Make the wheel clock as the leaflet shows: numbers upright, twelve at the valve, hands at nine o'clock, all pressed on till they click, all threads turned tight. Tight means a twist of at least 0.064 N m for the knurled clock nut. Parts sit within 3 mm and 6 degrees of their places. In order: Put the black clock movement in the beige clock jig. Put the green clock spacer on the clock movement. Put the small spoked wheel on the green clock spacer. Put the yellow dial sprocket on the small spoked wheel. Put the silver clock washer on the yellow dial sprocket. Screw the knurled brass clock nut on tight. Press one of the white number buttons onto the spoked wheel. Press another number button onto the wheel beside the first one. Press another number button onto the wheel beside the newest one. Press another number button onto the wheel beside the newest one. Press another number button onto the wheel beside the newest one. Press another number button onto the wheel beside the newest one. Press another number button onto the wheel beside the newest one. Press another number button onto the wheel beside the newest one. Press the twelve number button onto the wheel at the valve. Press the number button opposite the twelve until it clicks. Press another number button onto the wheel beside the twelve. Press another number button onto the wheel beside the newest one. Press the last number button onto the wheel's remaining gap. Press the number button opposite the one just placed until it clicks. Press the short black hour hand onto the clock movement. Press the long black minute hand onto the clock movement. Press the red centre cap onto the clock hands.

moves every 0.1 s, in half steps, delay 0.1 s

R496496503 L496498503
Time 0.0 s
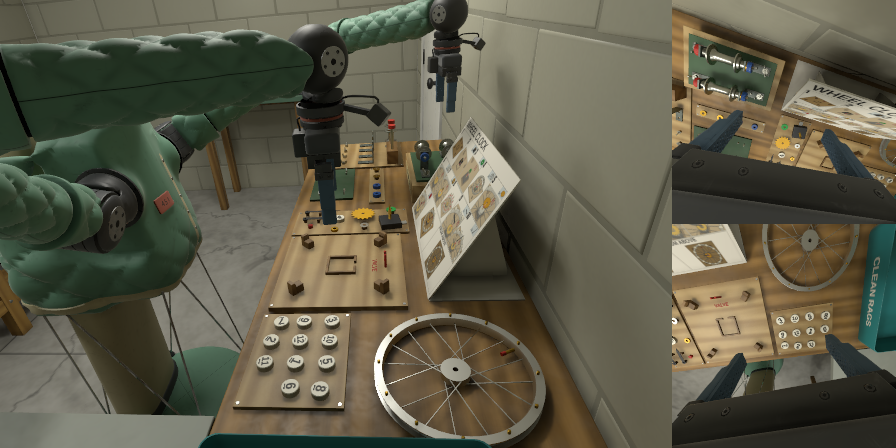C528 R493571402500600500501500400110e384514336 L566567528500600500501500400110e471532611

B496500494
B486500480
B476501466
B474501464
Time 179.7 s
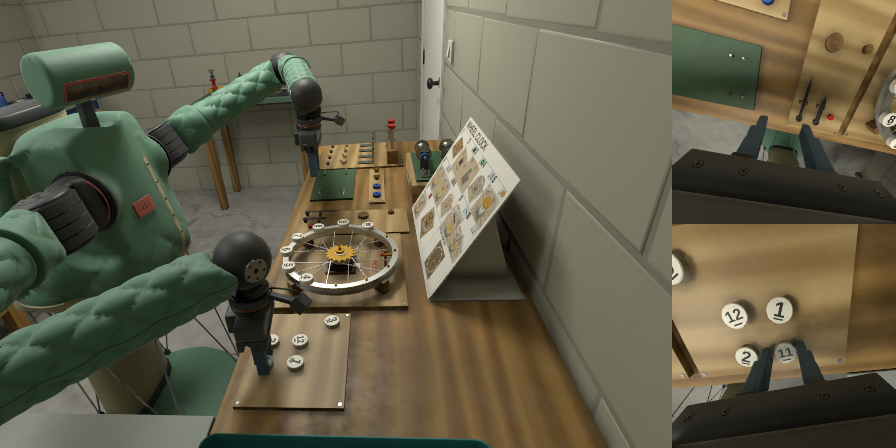C528 R458637383500600500503500400029e355586310 L476609534500600500493500400045e445550657

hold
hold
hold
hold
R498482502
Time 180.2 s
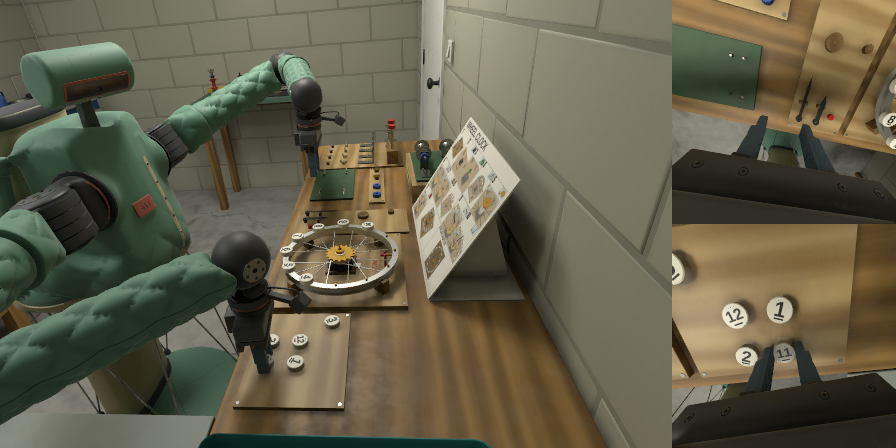C528 R458637383500600500503500400029e355586310 L476609534500600500493500400045e445550656

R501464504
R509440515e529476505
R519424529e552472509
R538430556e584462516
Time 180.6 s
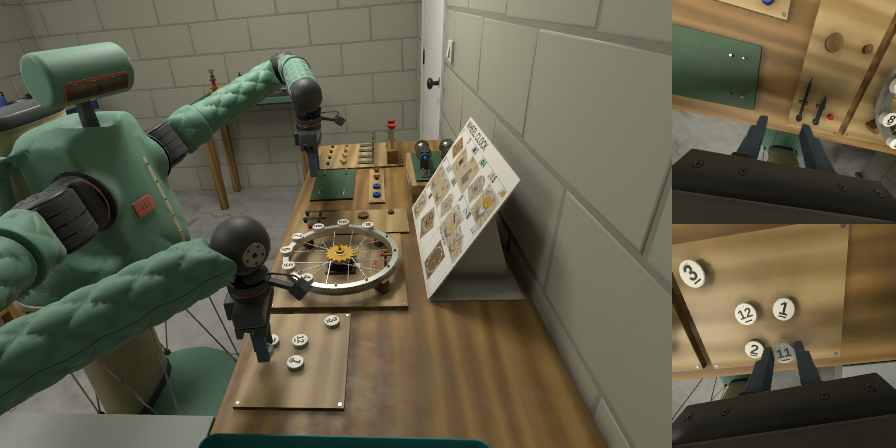C528 R460628385501600500503500400029e357584310 L476609534500600500493500400045e445550657

R554454580e612464525
R568474598498502500500
R571490605500504500500
R573496607500504500500
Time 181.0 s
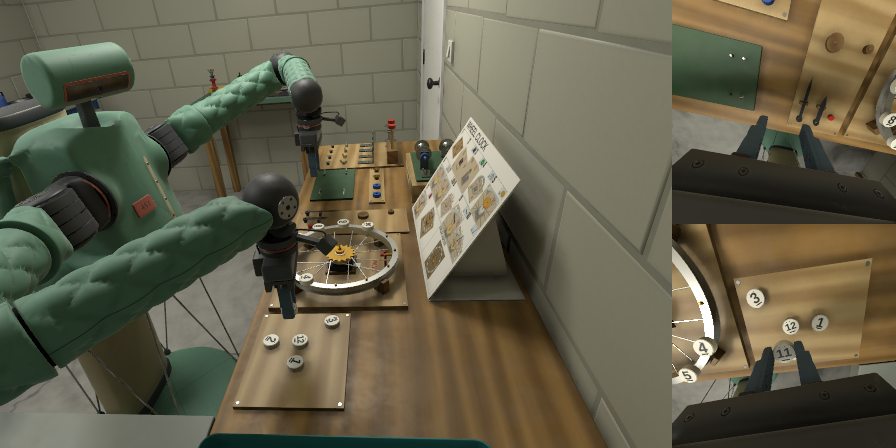C528 R472620401500600499502499400029e376576314 L476609534500600500493500400045e445551657

R573498607500506500500e634474558
R573496607500506500500e629476563
R573496605502506498500e622478570
R573498605502506498500e619484577
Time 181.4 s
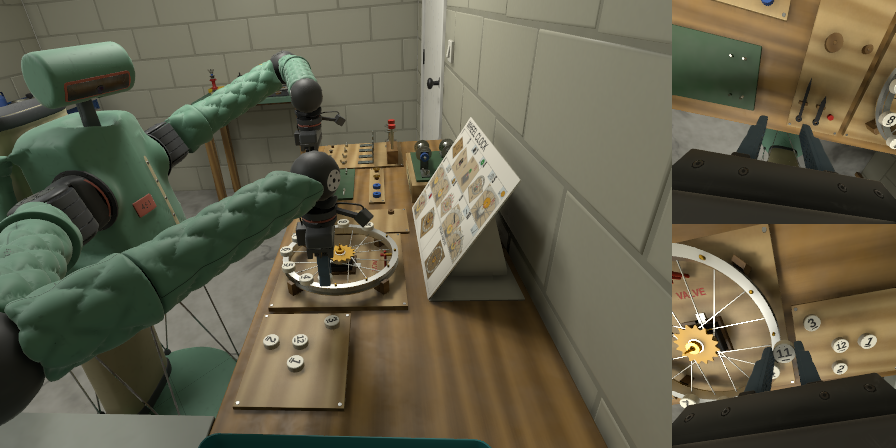C528 R487620423499600500498500400029e403571325 L476609534500600500493500400045e445550656

R573498605500506498500e613486580
R573496607500506498500e610488586
R571496605e603488590
R571496603502504500500
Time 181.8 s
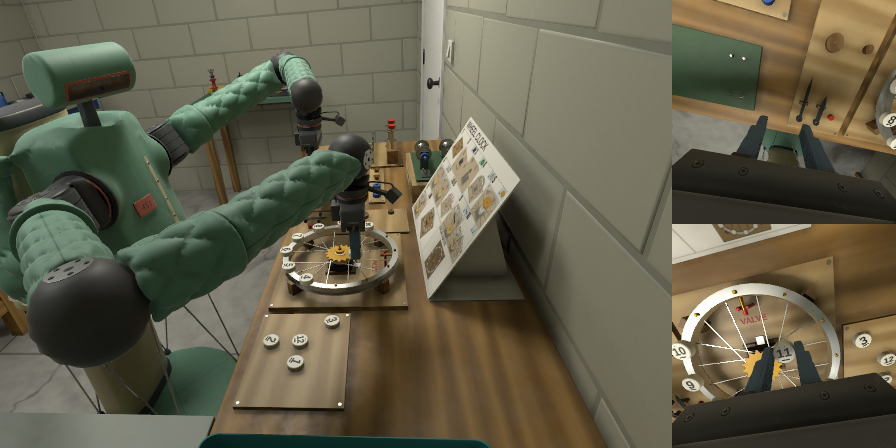C528 R503620444500600500494500400029e425567341 L476609534500600500493500400045e445550656

R568496598
R559498585
R546500567500500498500
R530504542
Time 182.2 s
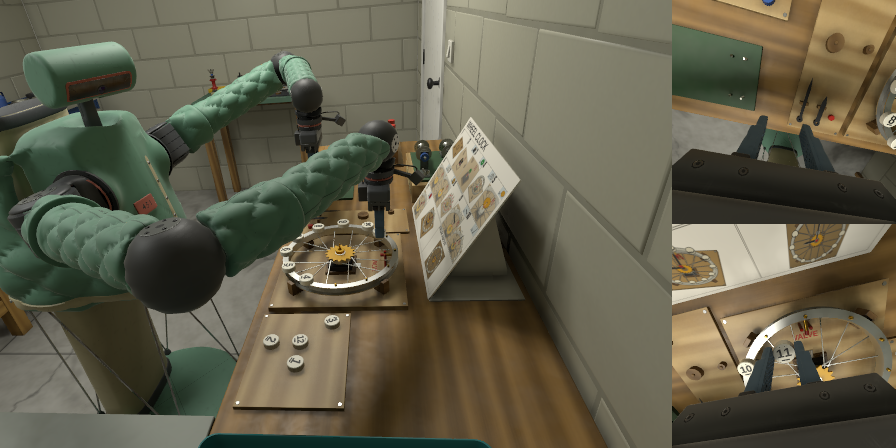C528 R517620464499600500492500400029e443565358 L476609535500600500493500400045e445550656

R514508520
R505508505
R500504500
hold
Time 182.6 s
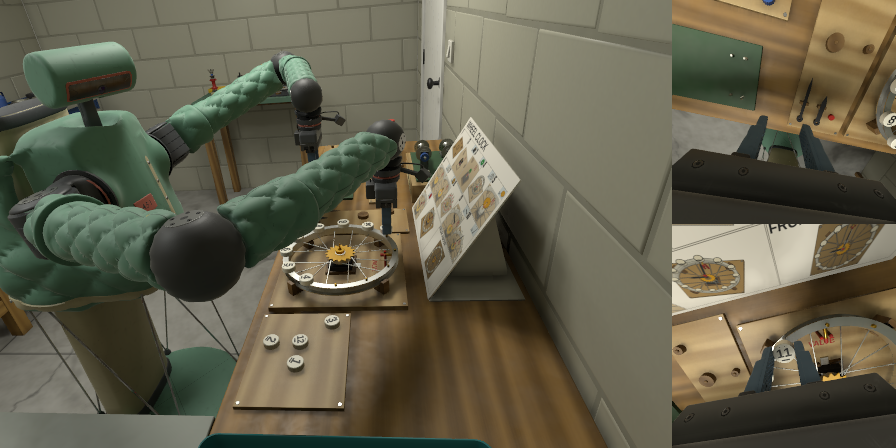C528 R521622468500600500492500400029e448566364 L476609535500600500493500400045e445550656

hold
hold
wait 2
R497498494
R497498492
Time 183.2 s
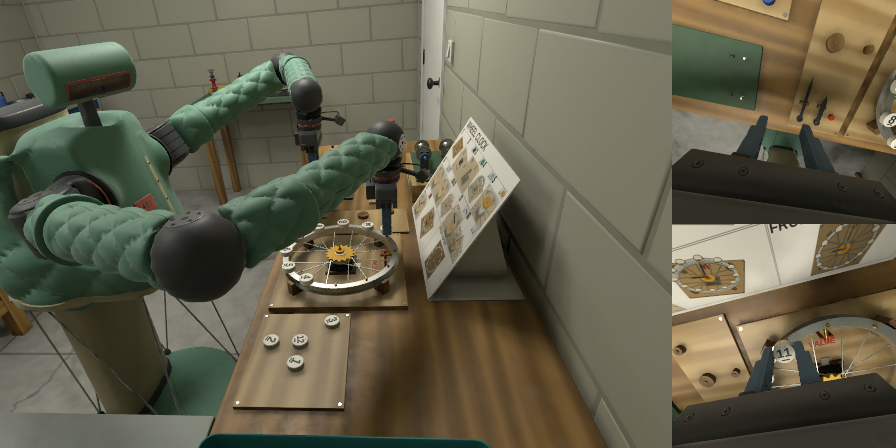C528 R521623468500600500492500400029e448566365 L476609535500600500493500400045e445550657

hold
R498496498
hold
hold
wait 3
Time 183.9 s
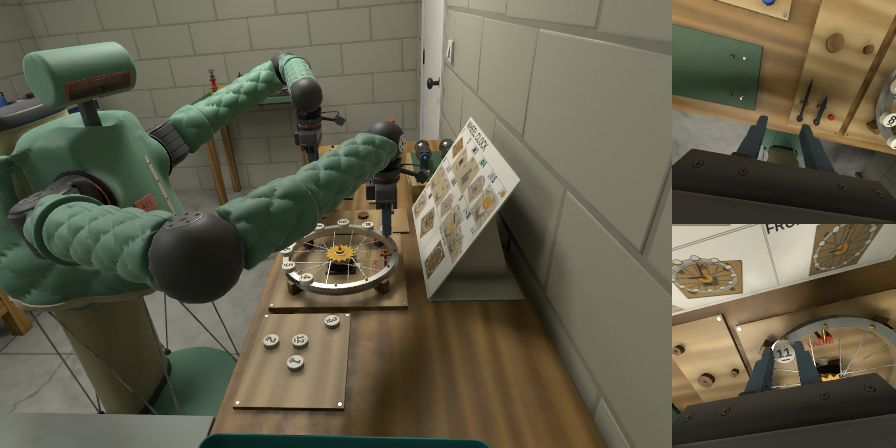C528 R521623468500600500492500400029e448566364 L476609535500600500493500400045e445550657

R498504498e505500507
R498512498e505506505
R498518498
R498522498
R498520498
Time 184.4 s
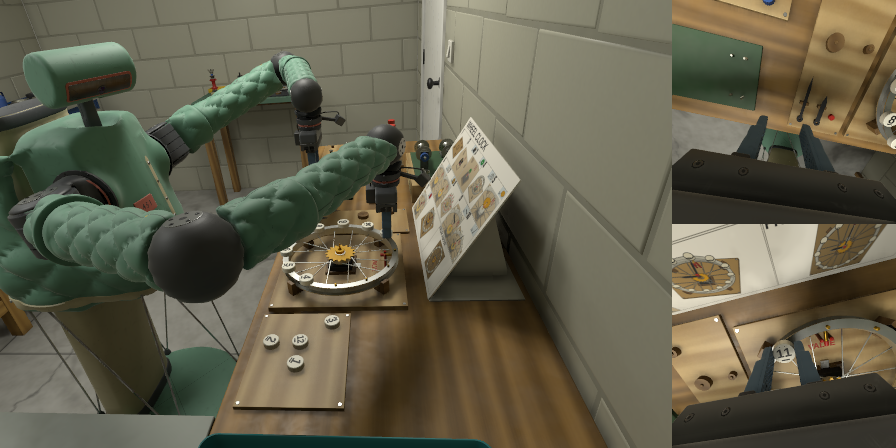C528 R521625468500600500492500400029e448566364 L476609535500600500493500400045e445550657

R498518498
hold
hold
R498508498
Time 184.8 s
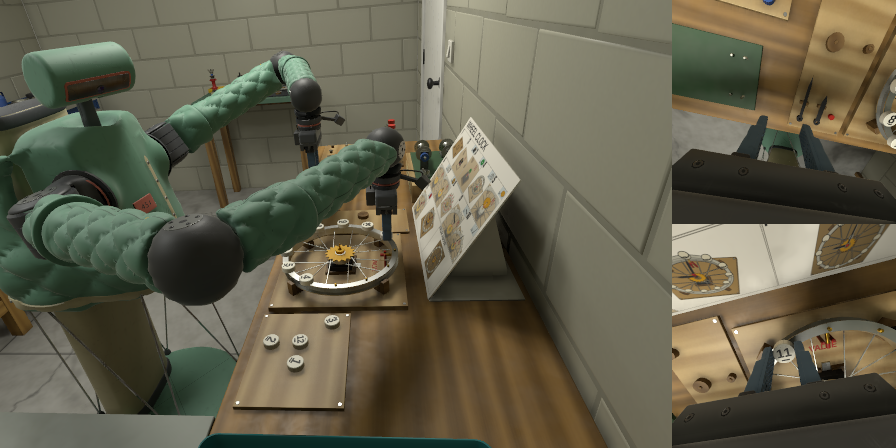C528 R521626468500600500492500400029e448567364 L475609535500600500493500400045e445550656

R498500498
R498498498
hold
hold
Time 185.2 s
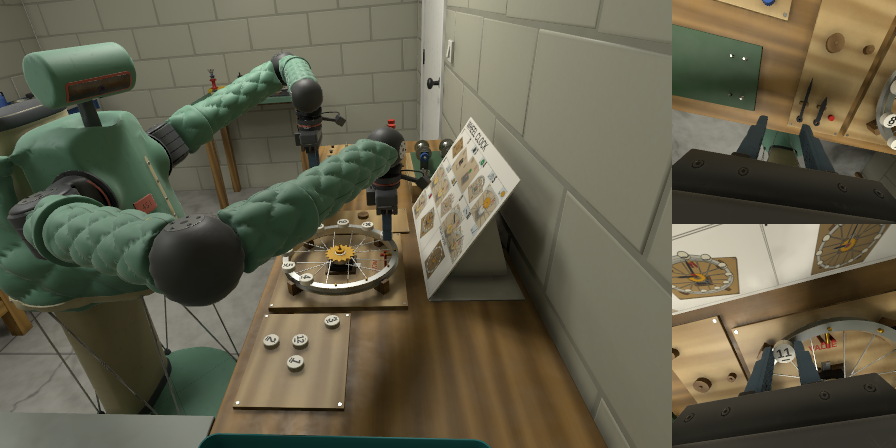C528 R521626468500600500492500400029e448567364 L476609535500600500493500400045e445550656

R496496499500500500500
hold
hold
hold
R498496498500500500516
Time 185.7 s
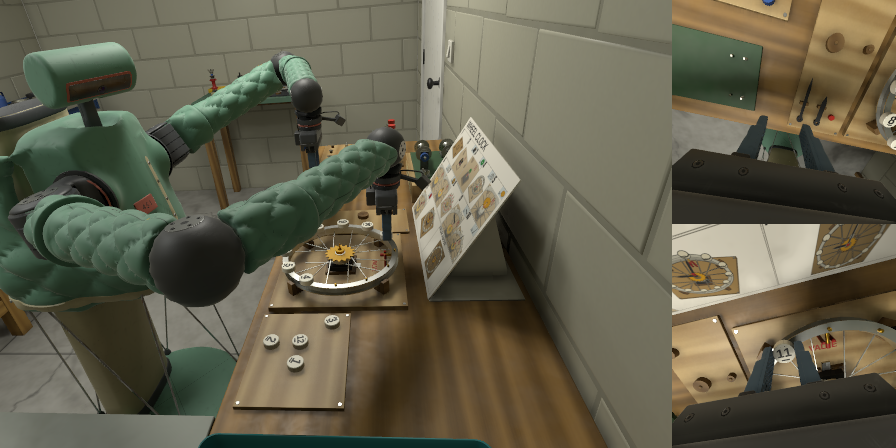C528 R521626468500600501492501400029e448567364 L476609535500600500493500400045e445550657

hold
hold
hold
R498494498
R497482496500502498500
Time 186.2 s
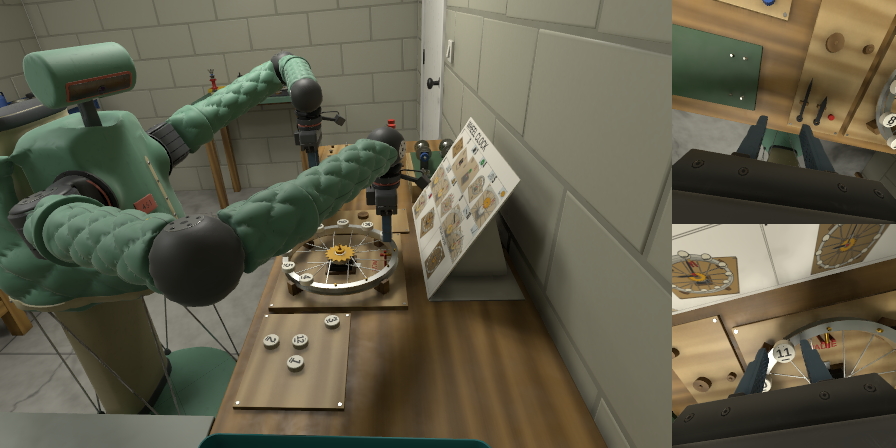C528 R521626468500600500492500400045e448567364 L476609535500600500493500400045e445550657

R492472487
R478472467500500500500
R461480442500498500497
R445490416500494500500
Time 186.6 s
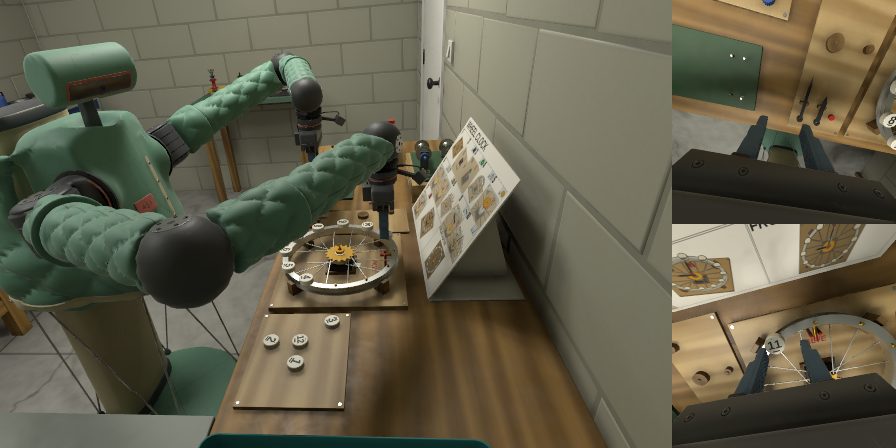C528 R518621463500600500492500400045e445566361 L476609535500600500493500400045e445550657

R434496400500492500500e430508423
R431498394500490502500
R434498398500490500500
R433498396498488500500
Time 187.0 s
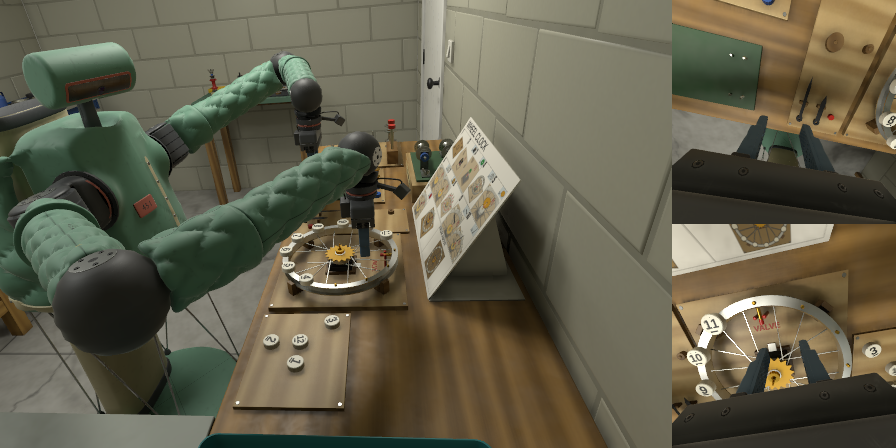C528 R505621443500600501498501400042e430567345 L476609535500600500493500400045e445550657

R431498396498486502500e411520430
R429498395500486502500e403516434
R432496398500488500500
R432496398500490500500
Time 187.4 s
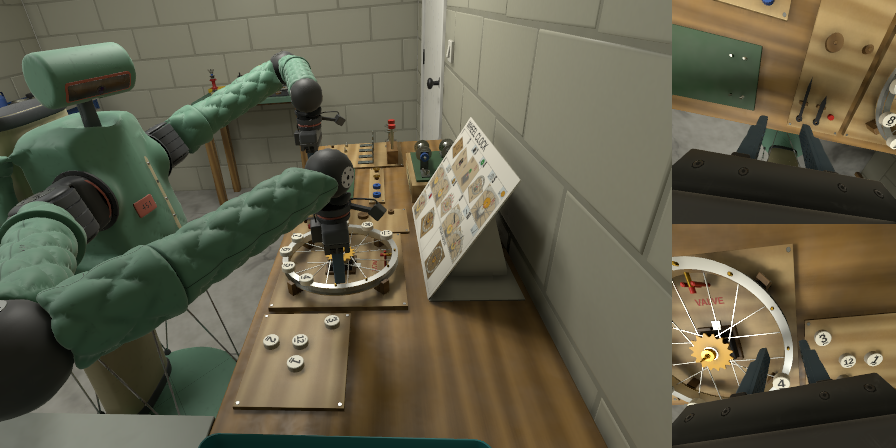C528 R491621421500600501507501400042e409570329 L476609534500600500493500400045e445550657

R434500398498492500500
R434512402498494502500
R446524420498496502500e417526466
R462536446e444520479
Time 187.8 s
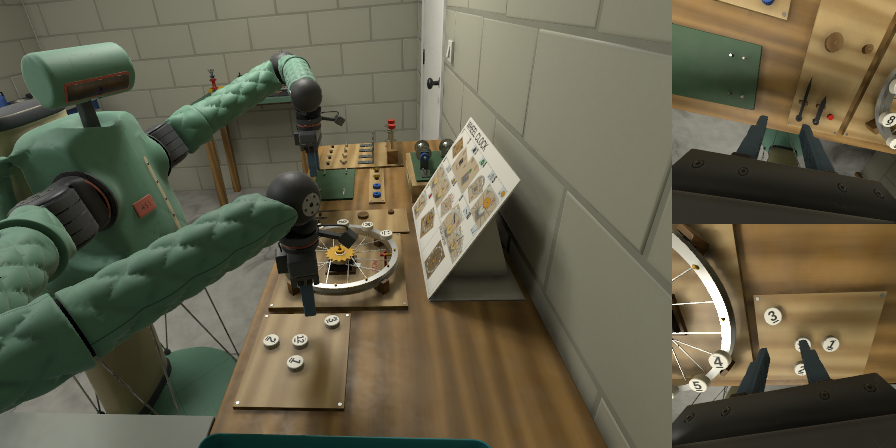C528 R477623400500600500513500401042e385576317 L475609534500600500493500400045e445550657

R478540469e470514489
R490532488
R497518496500500500500
R498508500
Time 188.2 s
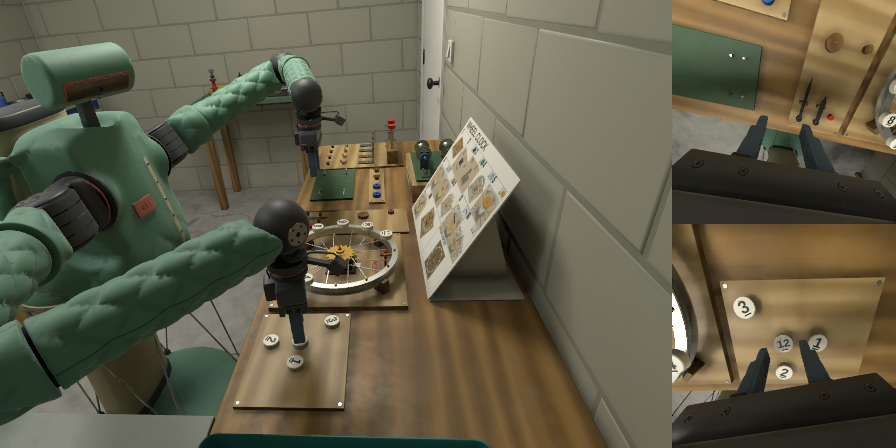C528 R473630394500600500513500401042e376580314 L476609534500600500493500400045e445550657

R498500502
hold
hold
R498498502
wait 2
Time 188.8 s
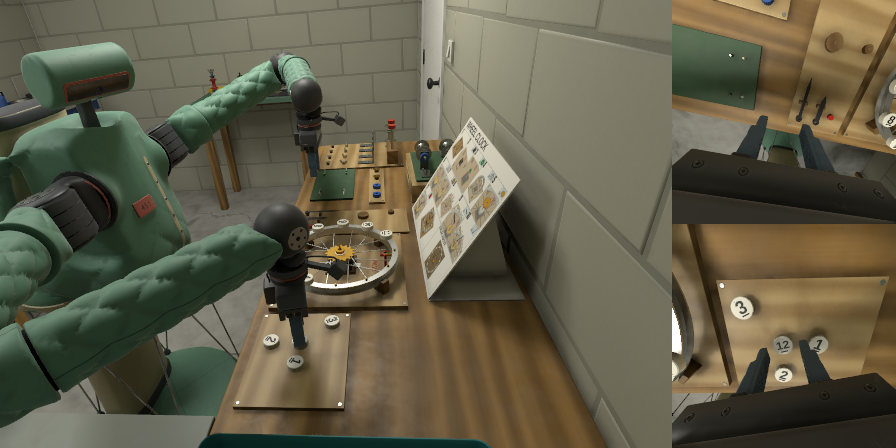C528 R473631394500600500513500401042e375580314 L476609534500600500493500400045e445550656

R499496506
hold
hold
R498498502
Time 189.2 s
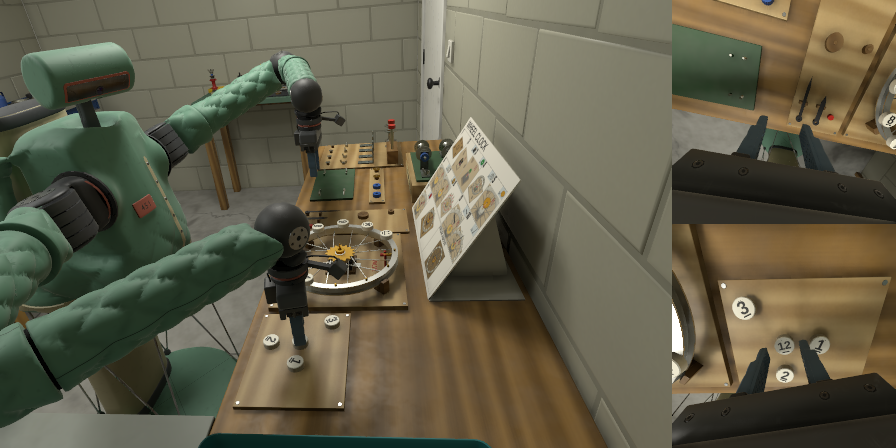C528 R473632395500600500513500401042e376580314 L476609534500600500493500400045e445550656

hold
R498500502
R498508500
R496518501
R496522501
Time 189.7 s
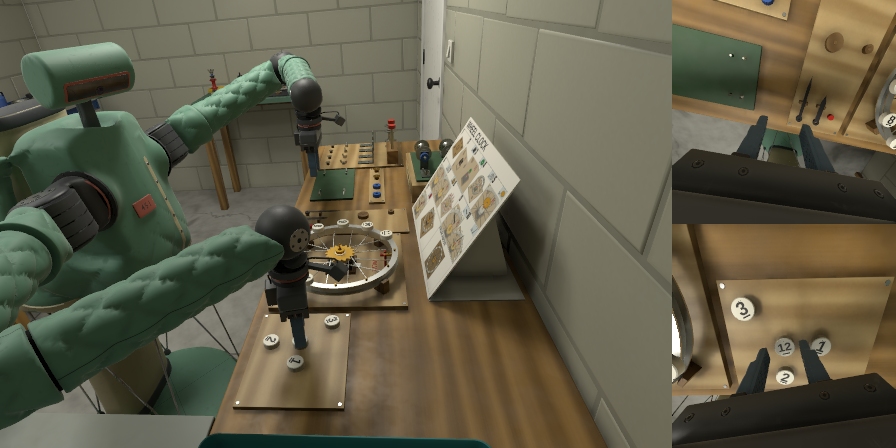C528 R473633395500600500513500401042e376580314 L476609534500600500493500400045e445550656

R498518502
R500508502
R498500502
hold
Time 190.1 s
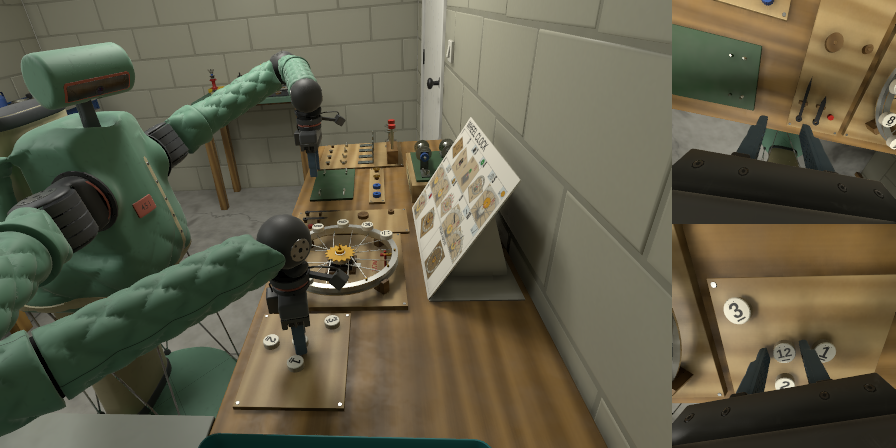C528 R473637394500600500513500401042e376582314 L476609534500600500493500400045e445550656

R498496502500500500460
R498496502500500500460
R498496502500500500460
hold
hold
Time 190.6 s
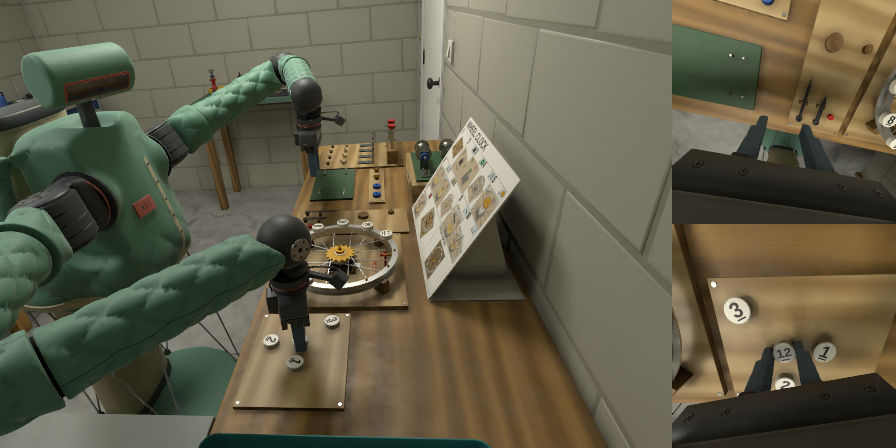C528 R473637395500600500513500401029e376582314 L476609534500600500493500400045e445550656

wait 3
R498496500
hold
hold
R498496502
hold
R498494502
R498482502
R501466504 L498498500
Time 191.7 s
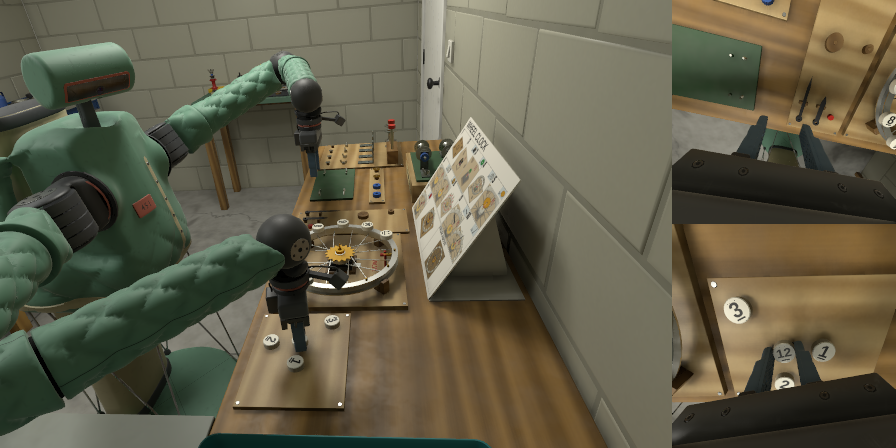C528 R473636394500600500513500401029e376582314 L476609534500600500493500400045e445550656

R508442513 L496498490
R519426527 L494498475
R539432550e573466526 L488498445
R557454569500504500500e598466538 L484498420500500500460
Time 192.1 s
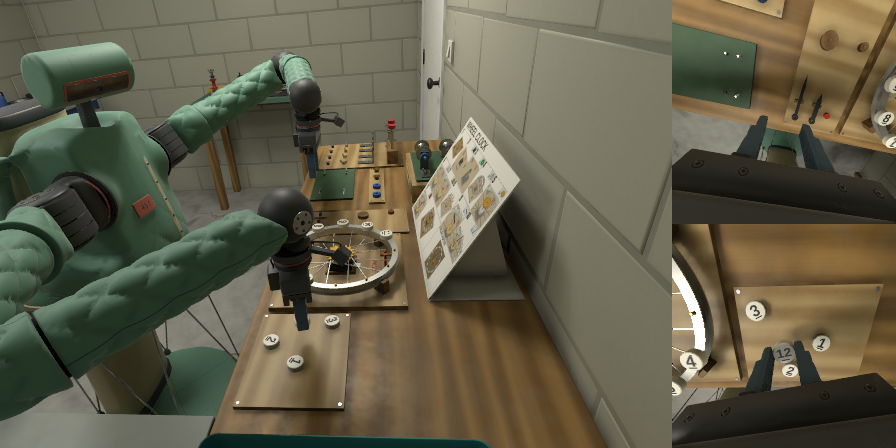C528 R476624398500600500513500401029e379579315 L475609530500600500493500400045e447550654

R571476583500510500500e614470549 L481498400500500500460
R579490594500512500500e624476560 L476498386500500498460
R582494599500514498500e625480568 L475496380498500498478
R580496596500516498500e616484569 L474496385
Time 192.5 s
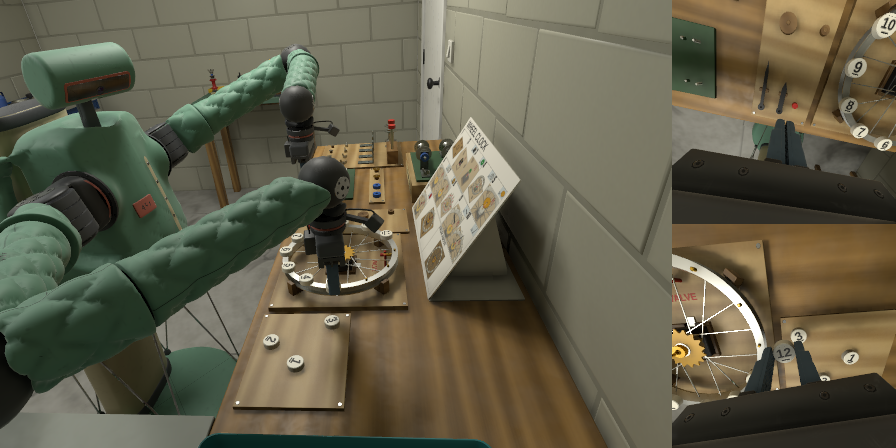C528 R492621415499600500507500400029e400572324 L471609509500600501493501400000e459544636

R580496600500516498500e615486578 L474496383
R580496598500516498500e610486582 L476496382
R580498596500512498500 L476498382
R577496592500510498500 L476500384e537490376
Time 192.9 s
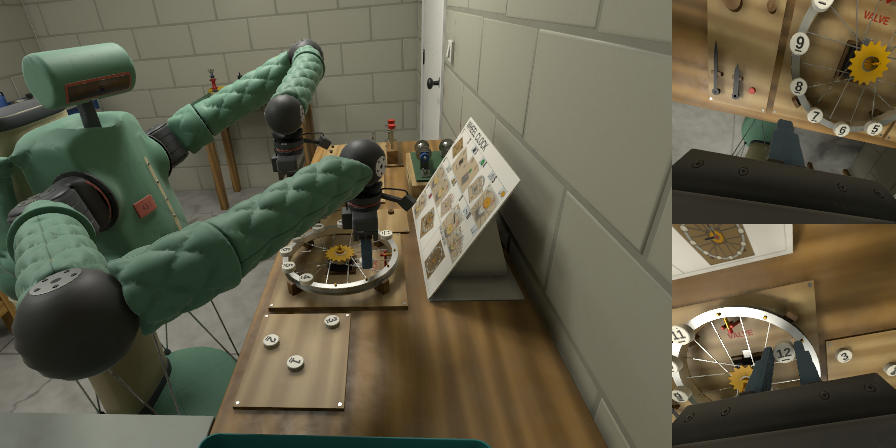C528 R509620435499600500495500400029e423568339 L466609484500600500493500400000e469538612

R564498578 L477514390e532500381
R552498564 L478526396e531512385
R531504539 L483540426e526526414
R516506524 L488548453
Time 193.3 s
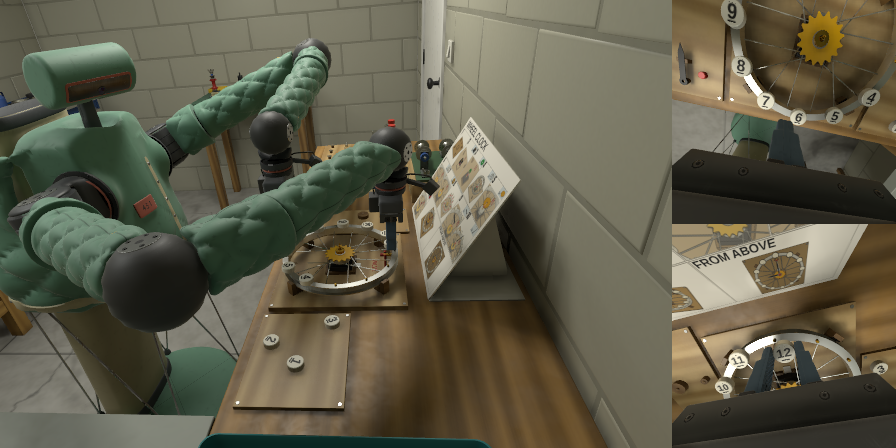C528 R522621450500600500492500400029e439566353 L462613461500600501493501400000e475536586

R504506510 L495540481
R501502506 L497528494
R498500502
hold
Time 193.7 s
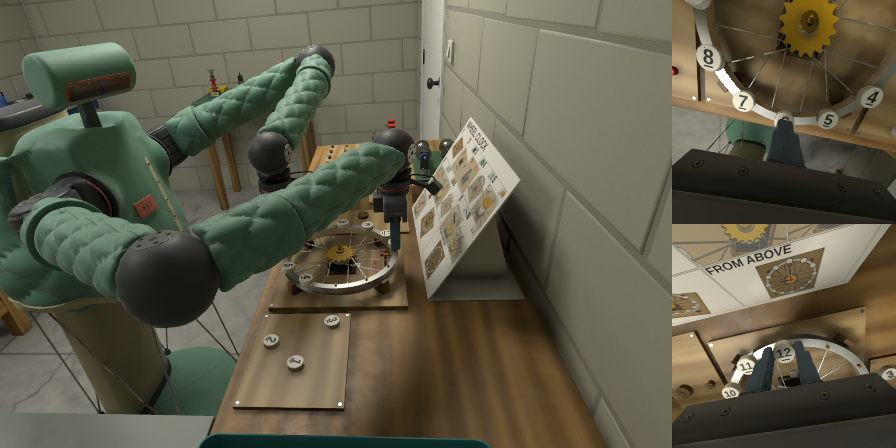C528 R524623452500600500492500400029e441567356 L461621457500600500493500400000e478540579

L498498502
hold
hold
hold
hold
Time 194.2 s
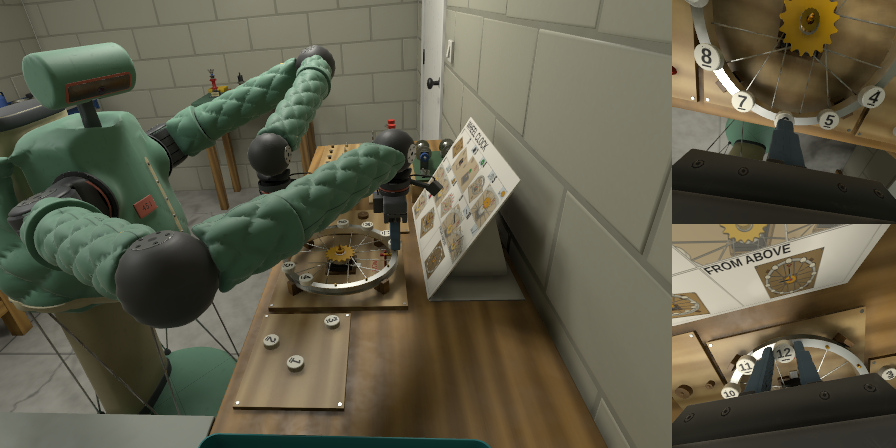C528 R524623451500600500492500400029e441567356 L461621457500600500493500400000e478540578

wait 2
R498504502 L498504500
R496510503 L498512498
R496518503 L498520498
R498520502 L498522500
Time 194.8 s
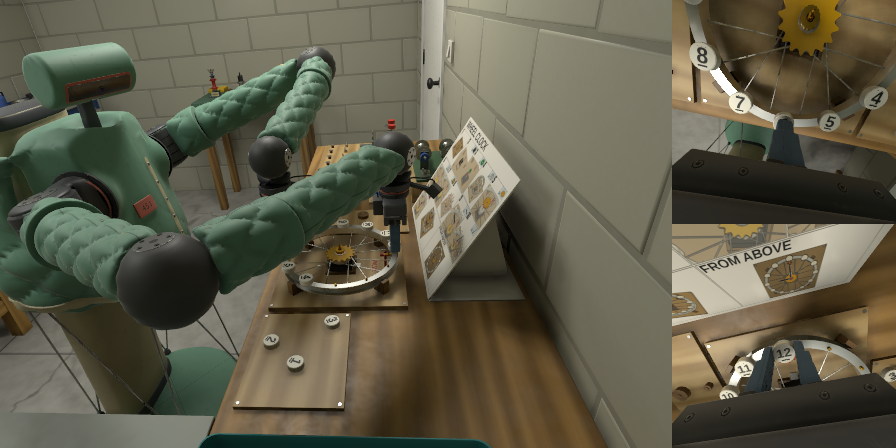C528 R523625452500600500492500400029e441568356 L461623456500600500493500400000e478541578

R498518502 L498520502
R498518502 L498522502
hold
R498516502500500502500 L498520502
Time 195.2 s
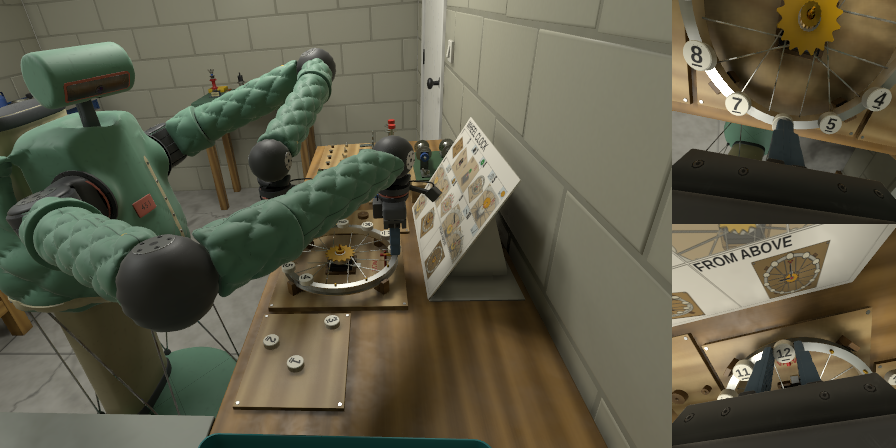C528 R524626452501600500492500400029e442569356 L461624456501600500493500400000e479543577

R498508502 L499506504
R498500502 L499490504e498496500
R498498502 L498480502e498494500
L496474503e498494500
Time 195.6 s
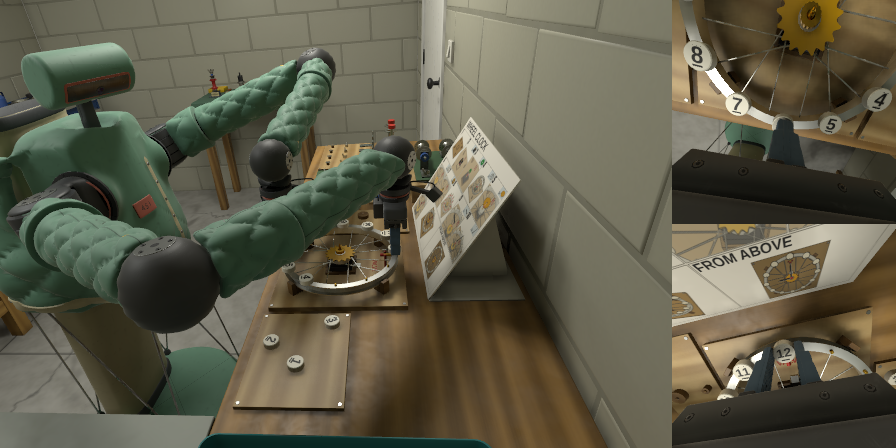C528 R524626452500600500492500400029e442569356 L461624456500600500493500400000e479542578

R496496503 L494482503
hold
hold
L498496502
R496496503500500500516 L499496504
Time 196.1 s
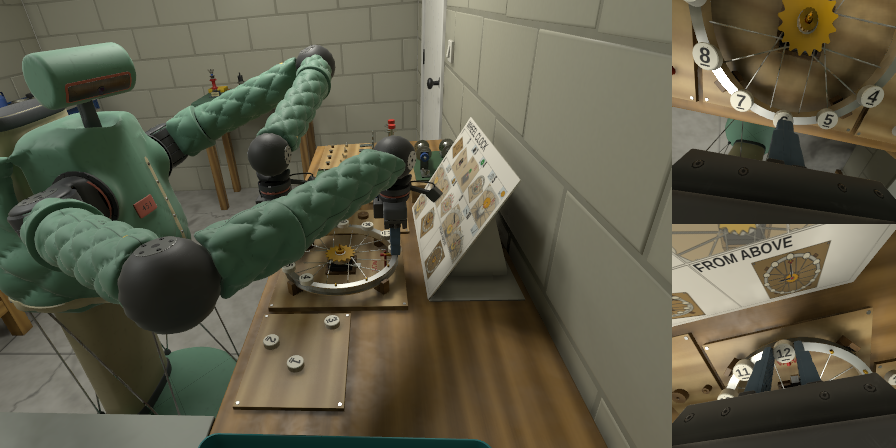C528 R524626452500600500492500400029e441569356 L461621456500600500493500400000e478540578

L502494514
L507490527
R498484500 L517492554
R495472497 L530496578
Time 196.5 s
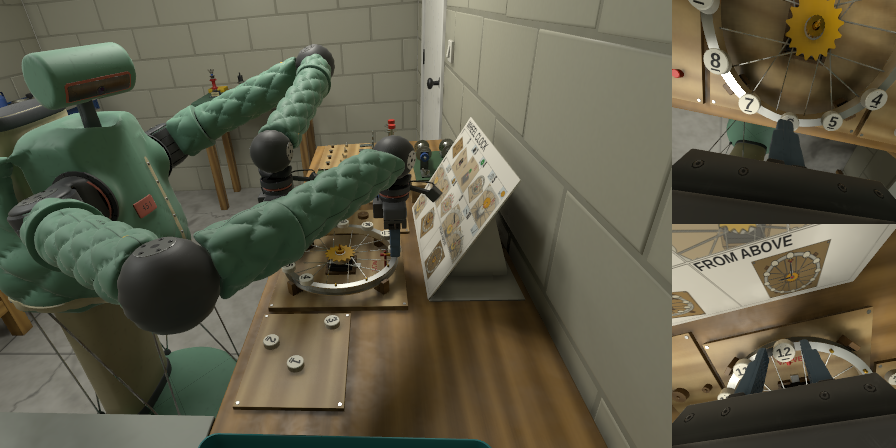C528 R523626452500600501492501400045e441569356 L462620460500600500493500400000e478540581

R482470479 L549498595e488522593
R464478457498502500497e468496467 L567496592e485522592
R447488428500506500500e446502444 L584496575e490528573
R434494410500510500500e431510431 L595498557e495530552
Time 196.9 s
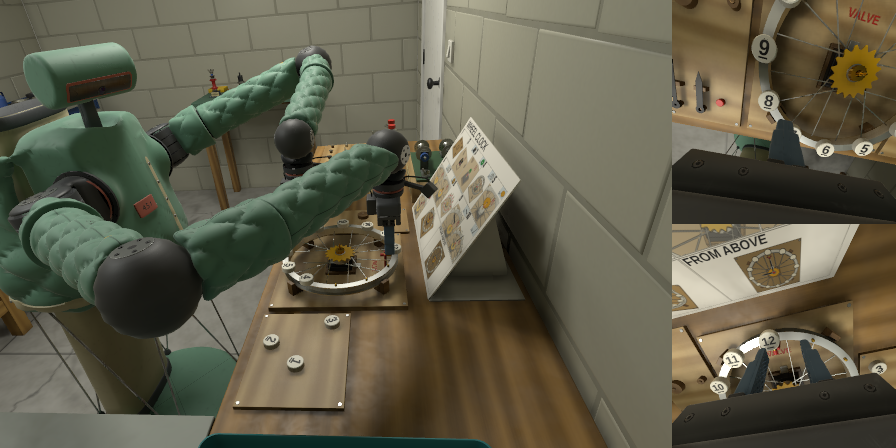C528 R519621445500600500491500400043e437567351 L474620478500600499493499400000e475542600

R428498401500512500500e420516427 L590500537e501530528
R426496403500516500500e417516431 L575500524e504524511
R424496403500518502500e411516434 L551502513
R424496403500518502500 L528502509
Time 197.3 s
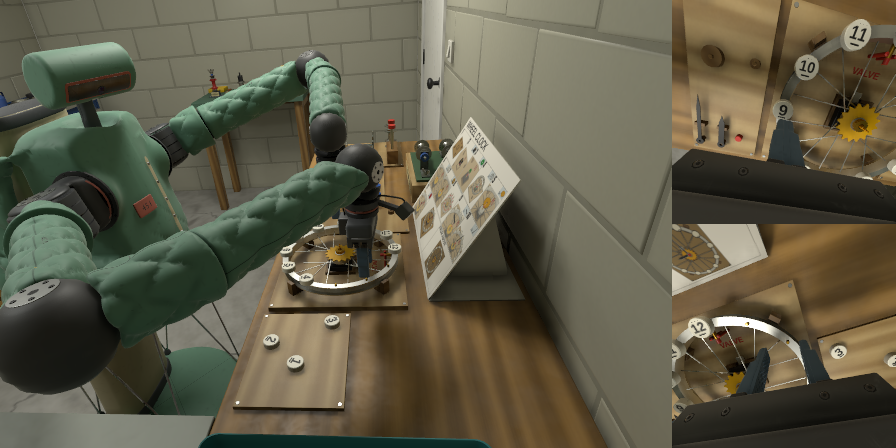C528 R504621425501600500481501402042e419569335 L492620485500600500493500400000e474547608

R424496402498518500500 L509502507
R426496401498518500500
R426498401500518502500e398520451
R426500403500514502500
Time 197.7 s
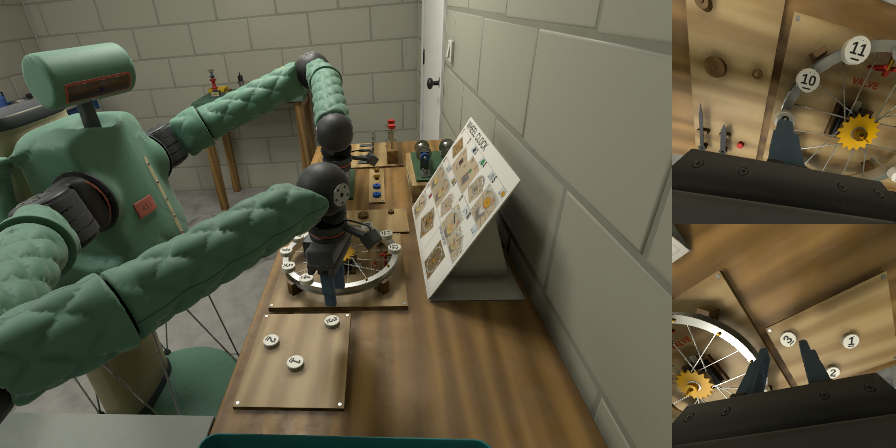C528 R488621404501600500469500405042e396573322 L494621485500600500493500400000e474548609

R429506407498510500500 L500498502
R435518416498506500500
R453532439
R469544461
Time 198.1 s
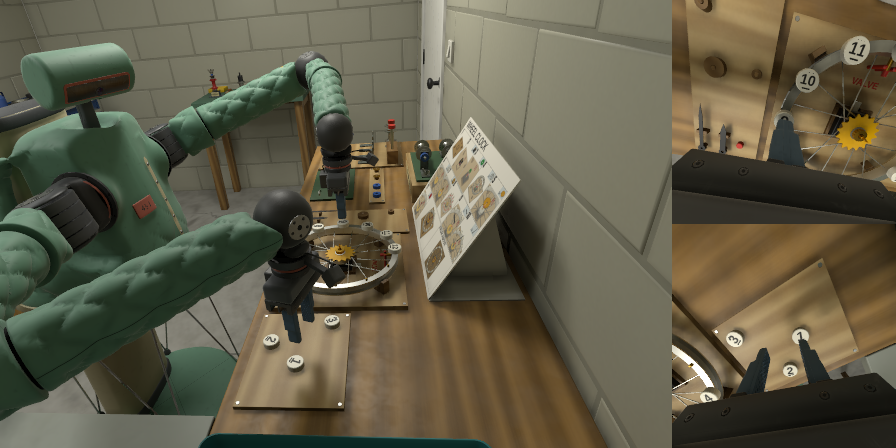C528 R474624385501600500463500407042e374578314 L494621485500600500493500400000e474548609

R487536486
R495522497
R498508502
R496502501
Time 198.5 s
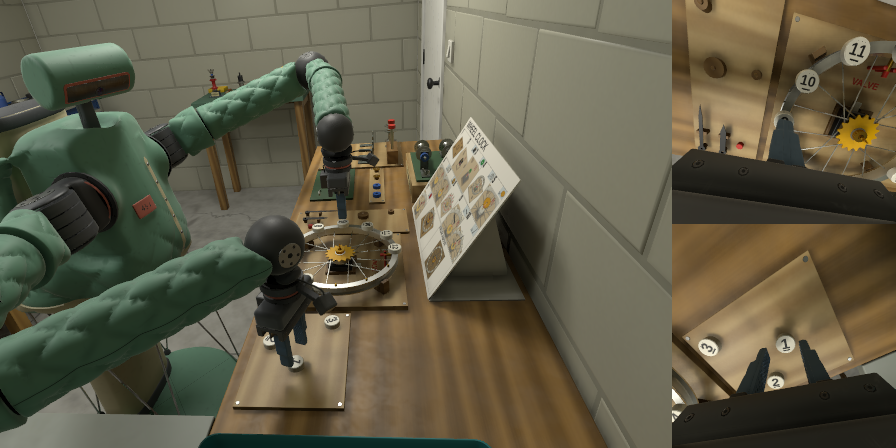C528 R472631382500600500463500407042e367582312 L494621485500600500493500400000e474548609

R498498500
R498498502
hold
hold
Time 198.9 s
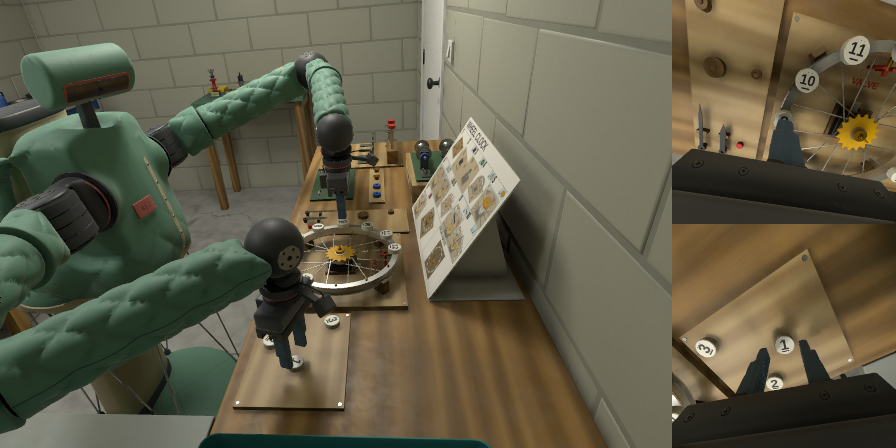C528 R472632382500600500463500407042e367582312 L494621485500600500493500400000e474548609

R498508500500504500500
R498518500500508500500
R498522500
R498518500
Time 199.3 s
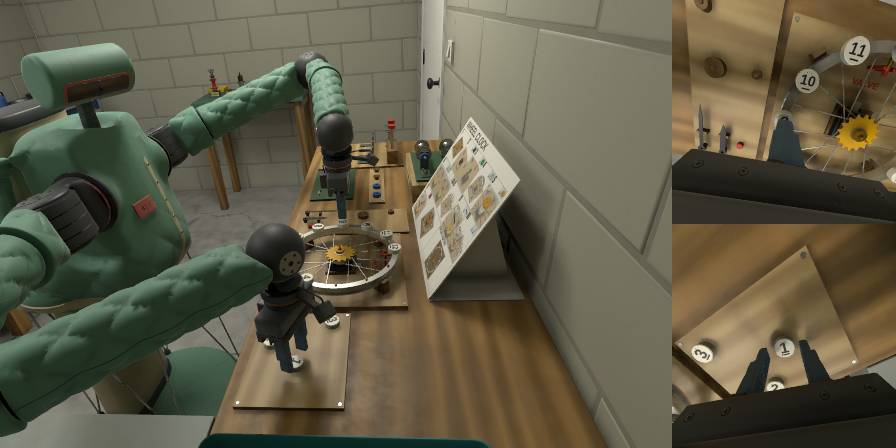C528 R472634382500600500459500409042e367583312 L494621485500600500493500400000e474548609

R496510501
Re509492503
R498496502
R499496504500502500460
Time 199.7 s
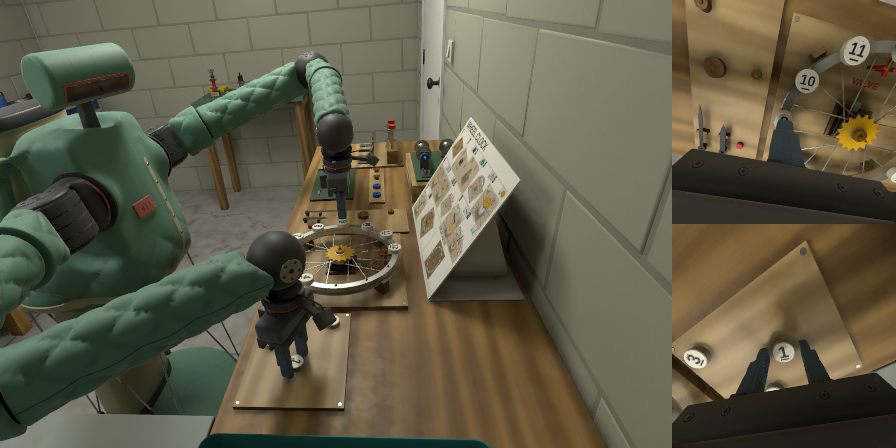C528 R472637381500600500459500409042e366583312 L494621485500600500493500400000e474548609

R498498502500502500460
R498496502500500500460
R498496502500500500490
R498496502500500500490
R498496502500500500490
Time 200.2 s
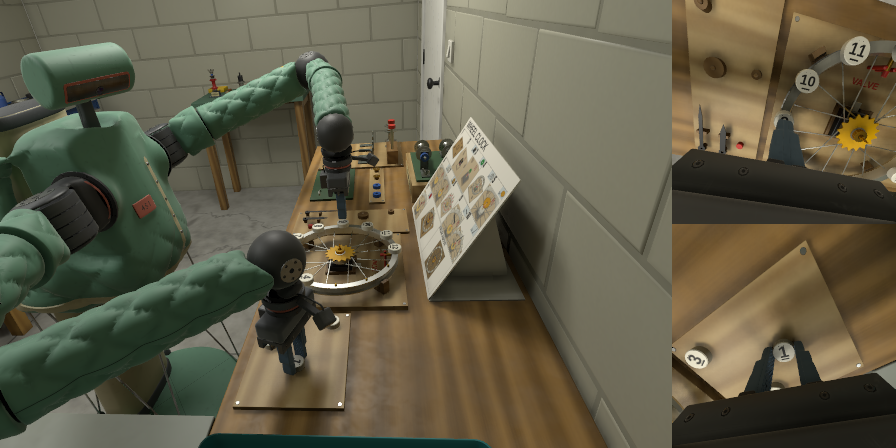C528 R472637382500600500459500409029e366582312 L494621485500600500493500400000e474548609

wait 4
R498484502
R501468504
R506444511
R516428522
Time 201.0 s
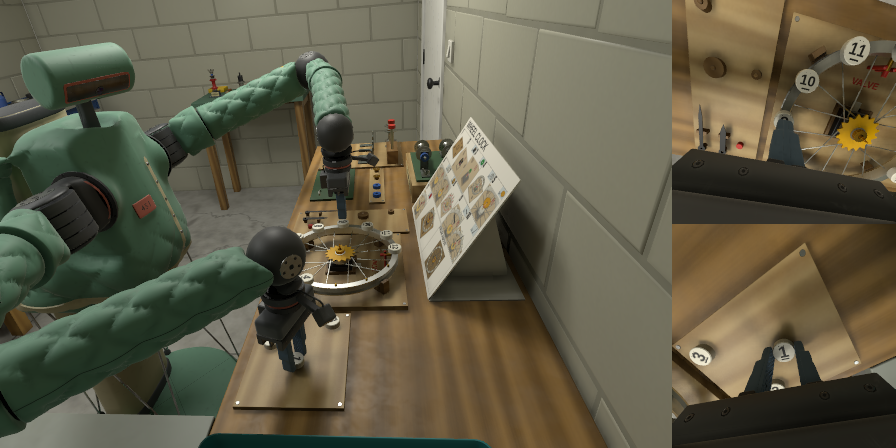C528 R472634382500600500459500409029e367582312 L494621485500600500493500400000e474548609

R532432545500496500500
R550448564500492500500
R565472582500486500500e608468536
R573488591500480500500
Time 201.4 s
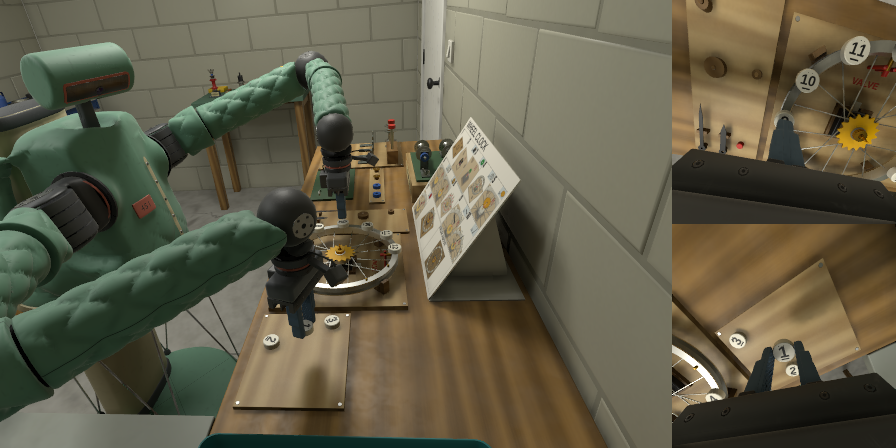C528 R479622390500600500461500408029e378577315 L494621485500600500493500400000e474548609

R576494597500476498500
R576496597500474498500
R573496593500474498500e612486560
R573496593500476498500e609482566
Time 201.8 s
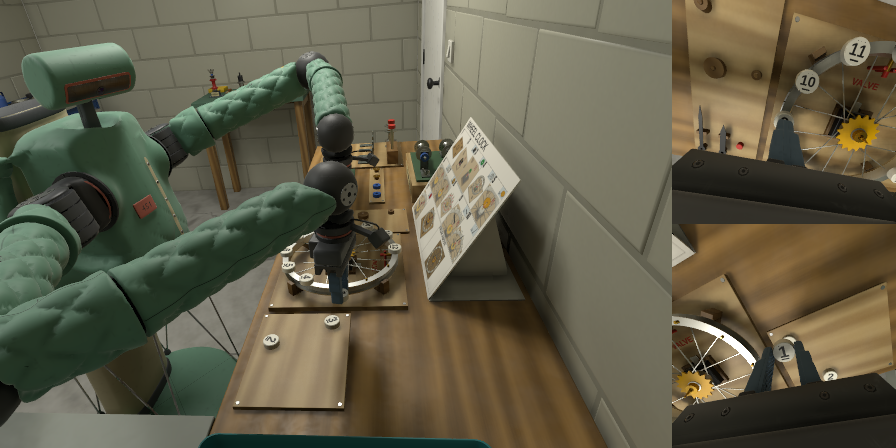C528 R495620409500600500477500403029e401572324 L494621485500600500493500400000e474548609

R573496593500480500500
R570498589500484500500
R560498579
R545500559
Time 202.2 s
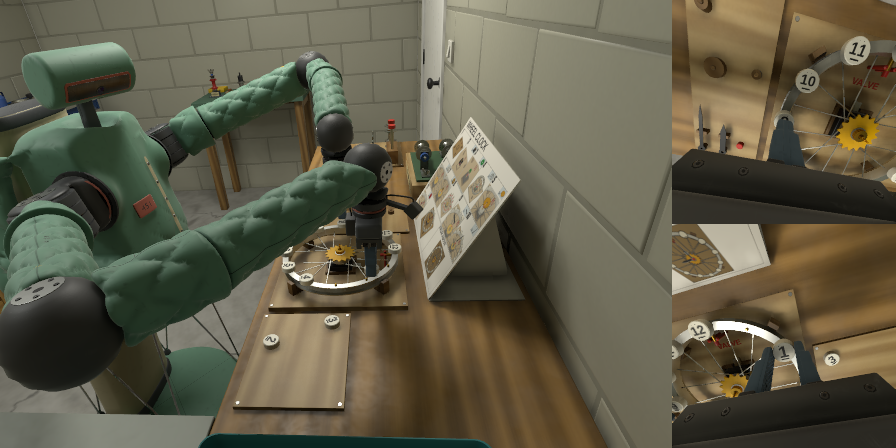C528 R510620427499600500492500400029e422568338 L494621485500600500493500400000e474548609

R527502538
R514508520
R506506509
R501504504
